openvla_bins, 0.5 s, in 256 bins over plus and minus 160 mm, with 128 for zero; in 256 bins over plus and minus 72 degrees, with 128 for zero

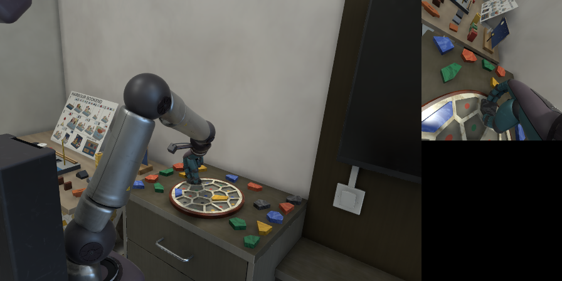R -64 138 1158, 10 93 35, -43 -28 86, 30, tips 15 24 124, 23 67 125, 7 71 125, -10 43 56, -22 42 51. Base. Camera 548, 6 -94 -32

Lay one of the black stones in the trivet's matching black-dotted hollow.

129 131 129 128 123 142 38 128 128 128 128 128 128 128 128 128 128 128 128 128 128 128 128 128 128
